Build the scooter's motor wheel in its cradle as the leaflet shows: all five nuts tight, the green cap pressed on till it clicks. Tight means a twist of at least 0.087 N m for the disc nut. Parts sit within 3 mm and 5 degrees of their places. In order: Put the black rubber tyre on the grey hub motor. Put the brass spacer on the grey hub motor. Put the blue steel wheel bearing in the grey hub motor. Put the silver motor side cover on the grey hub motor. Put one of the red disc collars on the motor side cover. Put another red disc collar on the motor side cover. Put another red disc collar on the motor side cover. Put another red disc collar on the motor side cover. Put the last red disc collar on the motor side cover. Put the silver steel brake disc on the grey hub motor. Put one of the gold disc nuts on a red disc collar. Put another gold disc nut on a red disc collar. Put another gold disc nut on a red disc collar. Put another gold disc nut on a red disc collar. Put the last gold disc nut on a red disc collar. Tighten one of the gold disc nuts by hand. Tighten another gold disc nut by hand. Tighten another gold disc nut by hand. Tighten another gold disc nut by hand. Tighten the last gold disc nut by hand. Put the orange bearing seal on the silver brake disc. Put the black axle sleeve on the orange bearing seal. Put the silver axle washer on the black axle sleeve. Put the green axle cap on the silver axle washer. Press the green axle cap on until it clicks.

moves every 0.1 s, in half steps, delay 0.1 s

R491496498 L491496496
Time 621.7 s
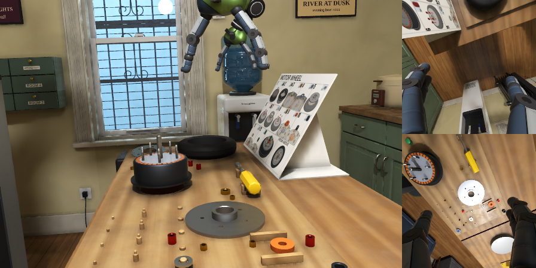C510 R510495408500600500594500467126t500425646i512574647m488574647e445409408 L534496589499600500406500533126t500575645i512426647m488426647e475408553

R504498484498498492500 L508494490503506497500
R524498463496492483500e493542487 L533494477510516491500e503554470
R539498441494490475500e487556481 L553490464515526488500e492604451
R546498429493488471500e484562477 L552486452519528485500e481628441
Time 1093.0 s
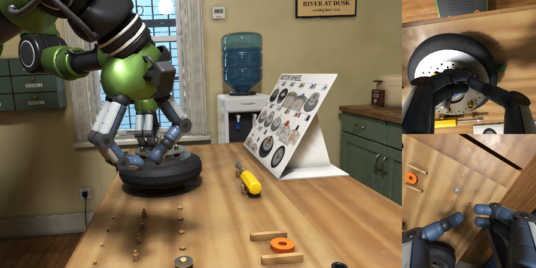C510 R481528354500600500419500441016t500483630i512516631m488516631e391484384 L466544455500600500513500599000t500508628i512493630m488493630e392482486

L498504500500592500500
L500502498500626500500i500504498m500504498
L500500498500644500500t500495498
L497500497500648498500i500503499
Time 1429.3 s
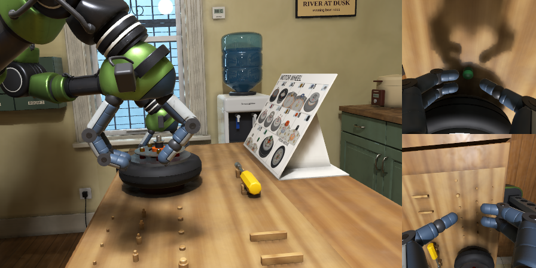C510 R481528354500600500401500489035t500474630i512526631m488525631e388499385 L471561478499600500600501501032t500525629i512476631m488476631e370499498

L498528500
L498516500
hold
hold
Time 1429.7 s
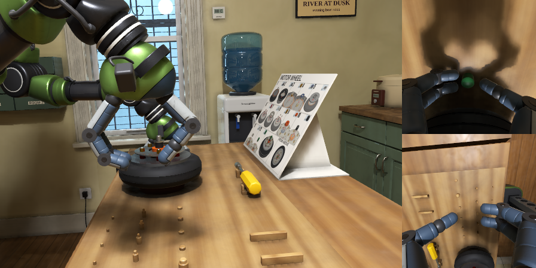C510 R481528354500600500401500490035t500474630i512526631m488525631e388499385 L471566478499600500600501498032t500525629i512476631m488476631e370499498

L498500500
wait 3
Lt500496500i500504500m500505500
Lt500495500i500505500
Lt500495500i500505500m500505500
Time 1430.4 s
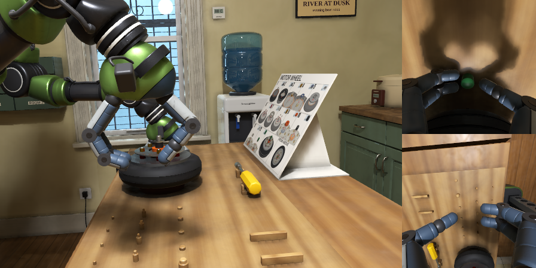C510 R481528354500600500401500490035t500474630i512526631m488525631e388499385 L471566478499600500600500498026t500522629i512479631m488479631e370499498

Lt500495500i500505500m500505500
Lt500495500i500505500m500505500
Lt500495500i500505500m500505500
Lt500495500i500505500m500505500
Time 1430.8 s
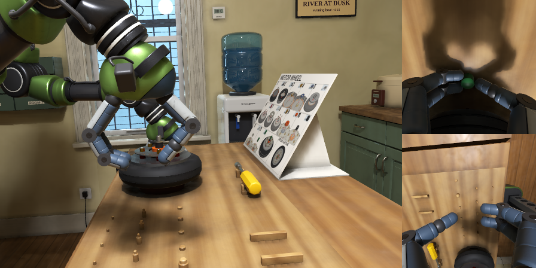C510 R481528354500600500401500490035t500474630i512526631m488525631e388499385 L471566478499600500600501498014t500516629i512485631m488485631e370499498

Lt500500501i500505500m500506500
Lt500499499i500501499m500501499
Lt500496497i500502498m500502497
Li500501498m500501498
Li500502499m500503499
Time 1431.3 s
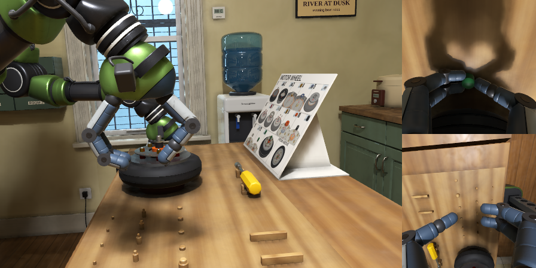C510 R481528354500600500401500490035t500474630i512526631m488525631e388499385 L471566478499600500600501498012t500515629i512486631m488486631e370499498

Li500503499m500504499
hold
hold
L498486500
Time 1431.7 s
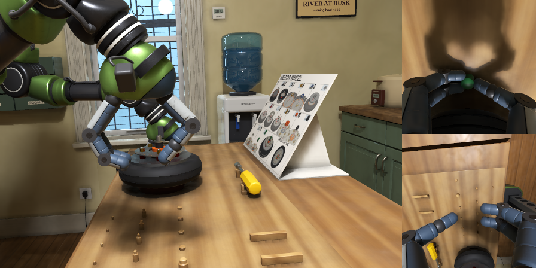C510 R481528354500600500401500490035t500474630i512526631m488525631e388499385 L471566478499600500600501498012t500515629i512486631m488486631e370499498

L498470500
L498444500
L499422496
L500404475
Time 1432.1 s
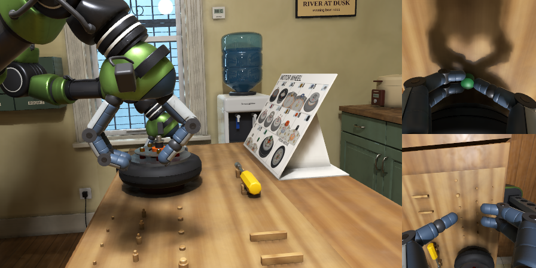C510 R481528354500600500401500490035t500474630i512526631m488525631e388499385 L471561478500600499600500498012t500515629i512486631m488486631e370499498

L501394448500502500500
L505394420
L506400403500502500500
L508410393500502502500
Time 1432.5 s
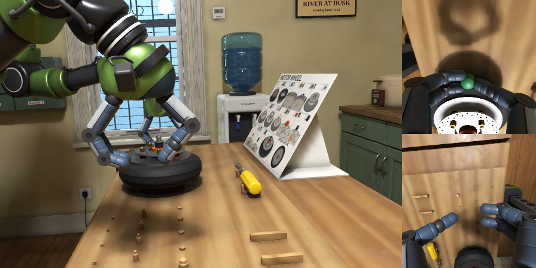C510 R481528354500600500401500490035t500474630i512526631m488525631e388499385 L472544469500600500600500497012t500515629i512486631m488486631e374499497

L505420391500502502500
L504440400
L503460415500502500500
L502486442
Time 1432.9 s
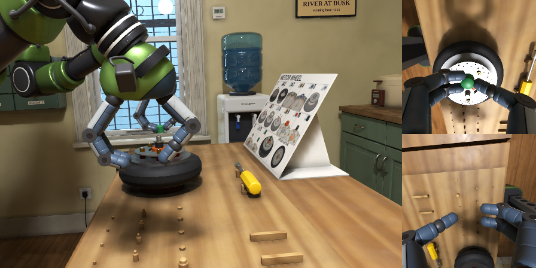C510 R481528354500600500401500489035t500474630i512526631m488525631e388499385 L473532452499600500600501496012t500515629i512486631m488486631e384499492

L499504465
L499510486
hold
L498502500498500500500
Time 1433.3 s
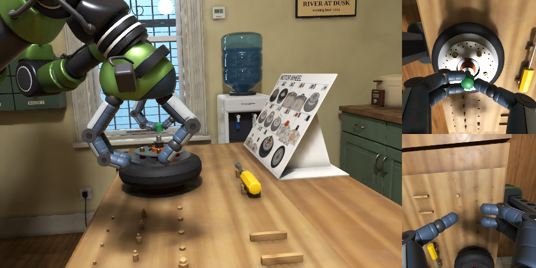C510 R481528354500600500401500489035t500474630i512526631m488525631e388499385 L474532446500600501600500496012t500515629i512486631m488486631e385499491

hold
hold
hold
Lt500497500m500504498
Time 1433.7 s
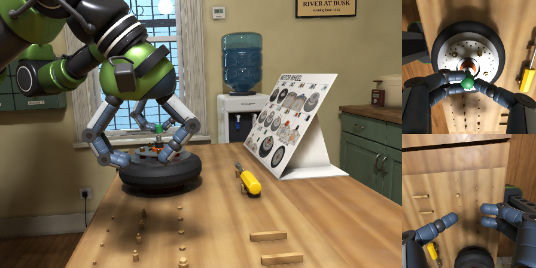C510 R481528354500600500401500490035t500474630i512526631m488525631e388499385 L474532446499600500600501496012t500515629i512486631m488486631e385499491

hold
hold
L497500503
hold
